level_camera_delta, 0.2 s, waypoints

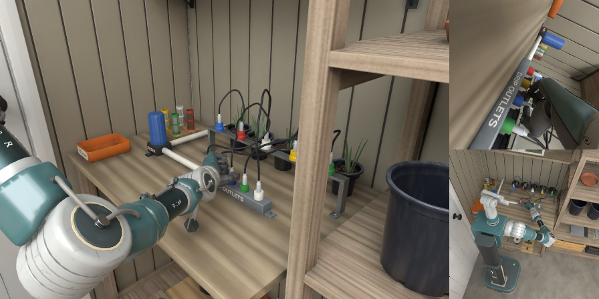R 22 423 776, 79 29 54, -57 1 82, 0, tips 13 40 104, 18 63 108, 6 45 63, -10 43 56, -22 41 51. Base. Camera 480, -1 41 91, 100 2 0

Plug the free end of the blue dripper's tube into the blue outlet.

R488494494500500500500t499500499i500503499m500499500r500500500l501499501 B500500501
